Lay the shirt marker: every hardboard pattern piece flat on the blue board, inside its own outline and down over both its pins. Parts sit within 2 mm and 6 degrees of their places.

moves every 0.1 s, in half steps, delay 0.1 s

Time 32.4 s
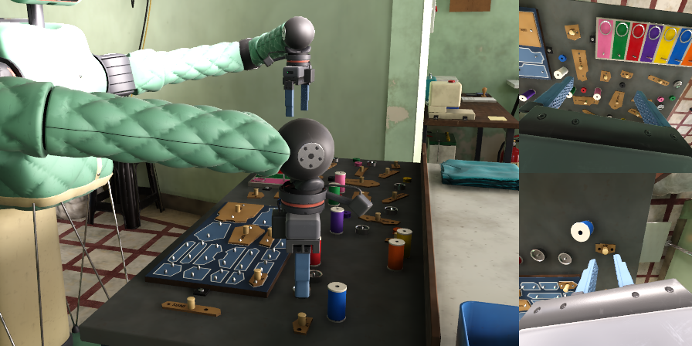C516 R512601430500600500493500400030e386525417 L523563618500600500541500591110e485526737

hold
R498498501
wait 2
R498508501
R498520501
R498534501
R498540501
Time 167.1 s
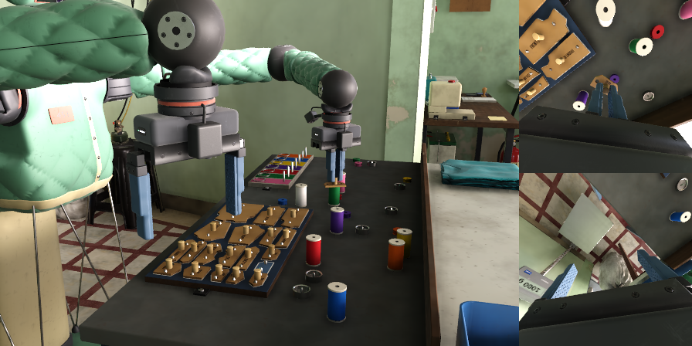C516 R477559393500600500578500563109e350516408 L538593546500600500585500552011e514530671

L431498388499446498500e511500380
L433496387499446498500e506502378
L432496385498446501500e501508377
L431498386498446501500e496508379
L431498388500448500500e490508375
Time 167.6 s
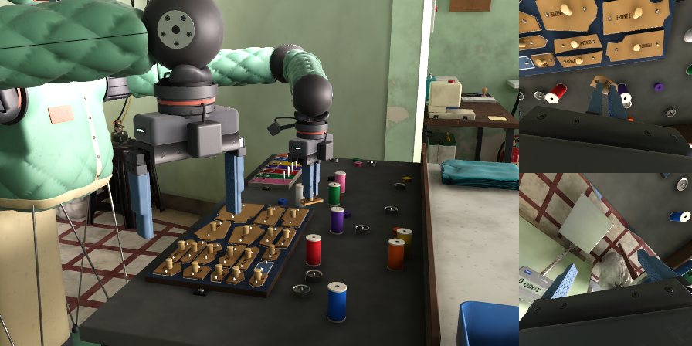C516 R477559393500600500578500563109e350516408 L522593518500600500555500584011e516529648

L434498389500448500500e484506377
L434502389497448499500e479510374
L435514393497450499500e474516378
L440526402499454498500e470524385
L450536418500460500500e470532398
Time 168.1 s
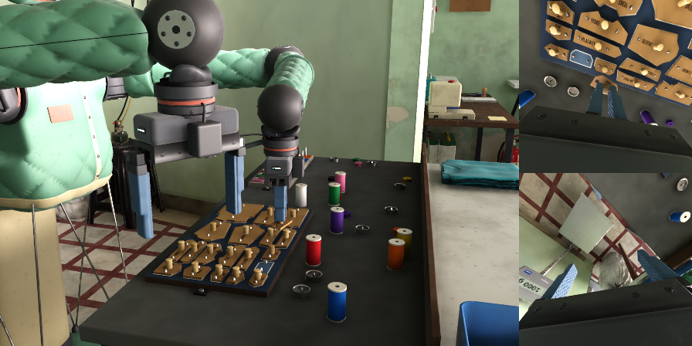C516 R476559393500600500578500563109e350516408 L503597486500600501507499600011e510529612

L463536439498470501500e475532420
L478530465498482501500
L489520485497492499500
L495510497
hold
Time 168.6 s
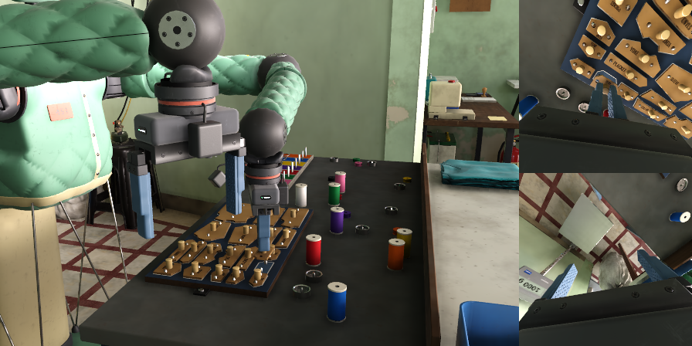C516 R477559393500600500578500563109e350515408 L498604476500600500491500600011e507533602

L499496503500500500500
hold
hold
hold
L499496504
L503496508
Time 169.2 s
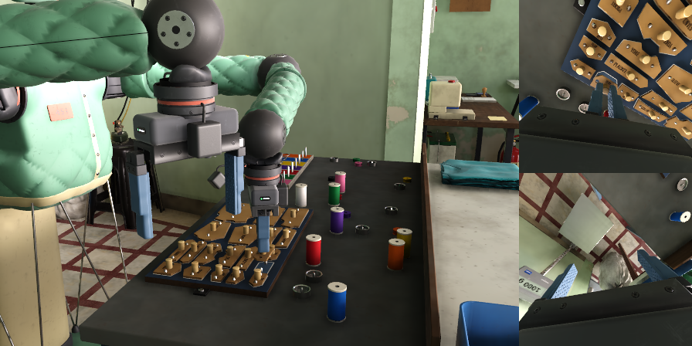C516 R477559393500600500578500563109e350515408 L498604476500600500491500600011e507533602

hold
hold
hold
L496504501
L497510503
L499516503
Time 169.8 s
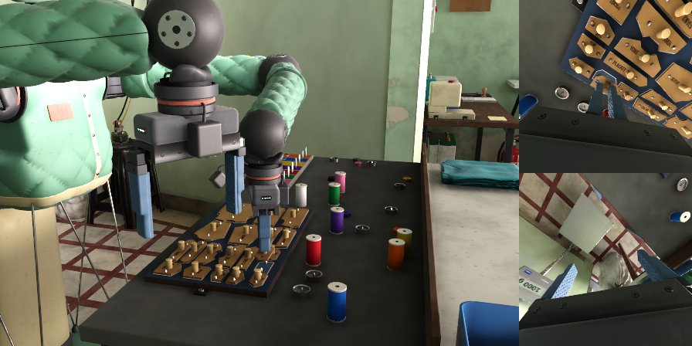C516 R477559393500600500578500563109e350515408 L498605477500600500491500600011e507534603

L499518503
L499518503
L499514503
L499510503
L499506503500498500510
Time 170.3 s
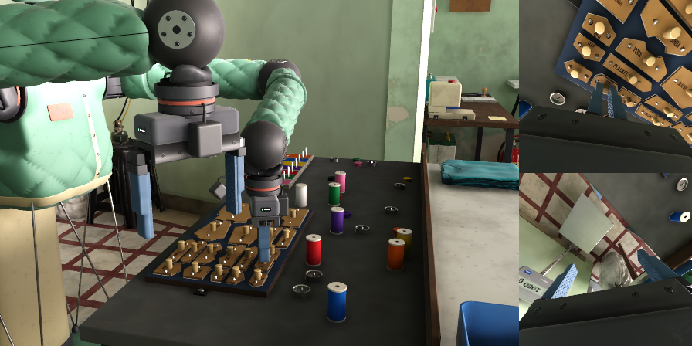C516 R477559393500600500578500563109e350515408 L498610477500600500491500600011e507537603

hold
L499500503500500500500
hold
L499494503
L499484504
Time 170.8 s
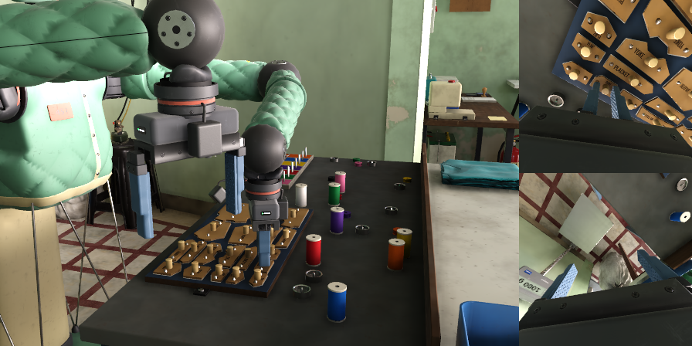C516 R477559393500600500578500563109e350515408 L498611477500600500491500600021e507538602

L498470507
L493450517e500480500
L487430530500500500540e504470513
L479408551500500500540e510456537
L471400571500500500540e514452554
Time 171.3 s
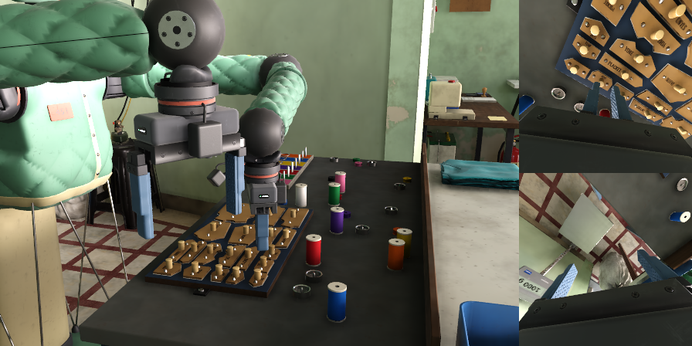C516 R477559393500600500578500563109e350514408 L497602480500600500491500600021e508532606

L467396578500500500540
L468394580500500500540
L473410564501500502540
L482426546501500502528e501472523
L487446525e499478509
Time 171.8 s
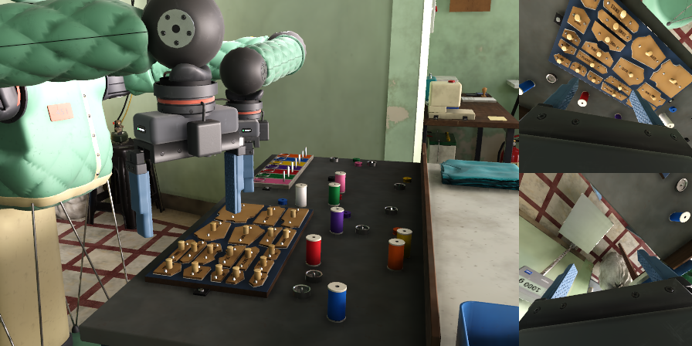C516 R476559393500600500578500563109e350515408 L489577498501600500491501600101e512518623

L494468513
L497486505
hold
L499496503
hold
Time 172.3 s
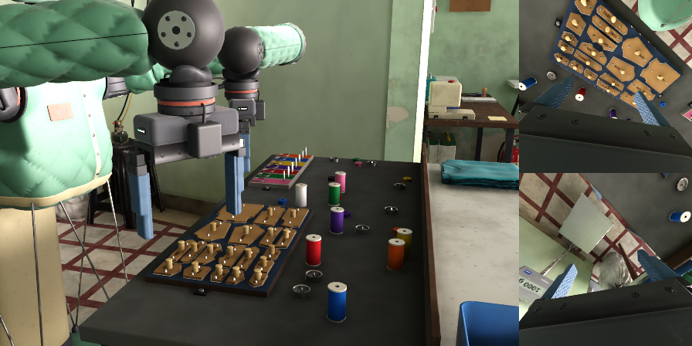C516 R477559393500600500578500563109e351515408 L488569501500600500491500600110e512514626

hold
hold
hold
L498498501
hold
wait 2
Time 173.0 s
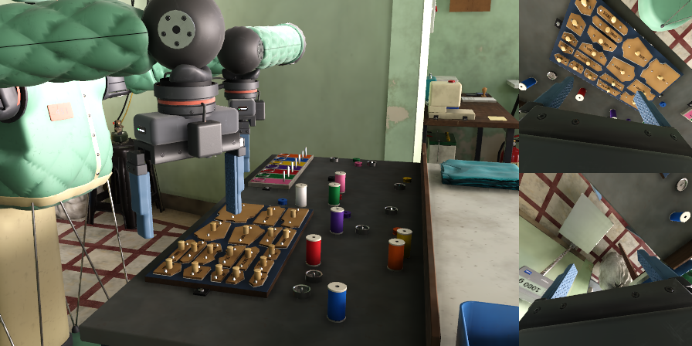C516 R477559393500600500578500563109e350515408 L488569501500600500491500600110e512514625

hold
hold
hold
hold
hold
